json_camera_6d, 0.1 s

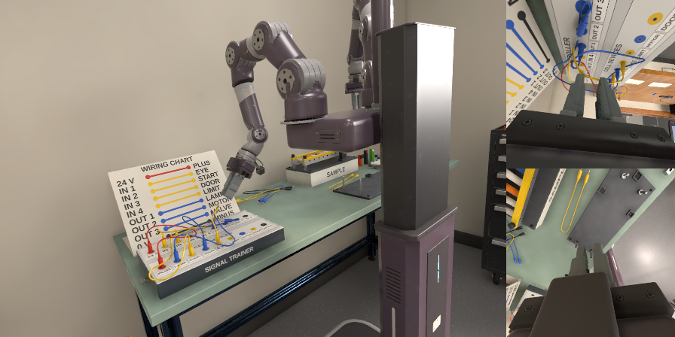R 484 -278 1255, 12 97 22, 98 -7 -19, 13. L -85 84 895, -44 88 -18, 52 10 -85, 21. Base. Camera 1240, -12 -97 -22
{"right": {"position": [0.484, -0.278, 1.255], "rotation": [0.169, -0.242, 0.955, 0.979, -0.075, -0.192], "gripper": 0.013}, "left": {"position": [-0.085, 0.084, 0.895], "rotation": [0.727, 0.468, 0.503, 0.525, 0.096, -0.846], "gripper": 0.021}, "base": [0.000, 0.000, 0.000]}

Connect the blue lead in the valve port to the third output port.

{"right": {"position": [0.485, -0.277, 1.257], "rotation": [0.169, -0.241, 0.956, 0.979, -0.073, -0.192], "gripper": 0.013}, "left": {"position": [-0.083, 0.091, 0.924], "rotation": [0.706, 0.592, 0.389, 0.373, 0.156, -0.915], "gripper": 0.021}, "base": [0.000, 0.000, 0.000]}
